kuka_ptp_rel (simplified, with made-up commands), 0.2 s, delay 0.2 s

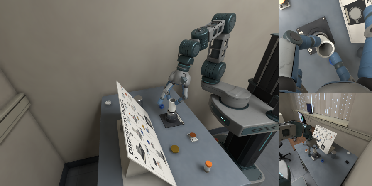R joints 60 -93 -5 115 3 51 91, 465 52 144, 28 15 -95, 49 -87 1, 32, tips 0 -25 157, 98 0 156, 0 26 157, -97 0 156. Torso joints 513. Base. Camera 674 608 572, -5 -84 -54, -99 11 -7

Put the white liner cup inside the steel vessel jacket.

PTP_REL {A1 0.20, A2 -0.13, A3 0.78, A4 1.65, A5 -0.19, A6 -2.43, A7 0.16}
GRIP(17.2)
